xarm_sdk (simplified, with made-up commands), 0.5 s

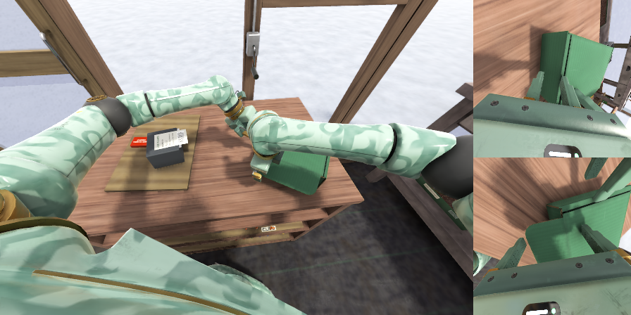R 485 52 76, 34 -2 -94, 94 -7 34, 110. L 585 113 81, 10 -60 -79, -18 -80 58, 33. Base. Camera 169 28 501, 56 22 -79, 37 -93 0
right.set_servo_cartesian([485.3, 51.5, 76.2, 160.2, -0.2, 85.5])
right.set_gripper_position(849)
left.set_servo_cartesian([584.6, 113.3, 80.8, 143.9, -11.0, -4.7])
left.set_gripper_position(254)
base.move(0.0, 0.0, 0.0)

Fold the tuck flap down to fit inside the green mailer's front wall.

right.set_servo_cartesian([495.2, 50.7, 71.2, 161.9, -0.4, 85.5])
right.set_gripper_position(850)
left.set_servo_cartesian([584.9, 113.2, 68.6, 145.6, -10.8, -4.9])
left.set_gripper_position(235)
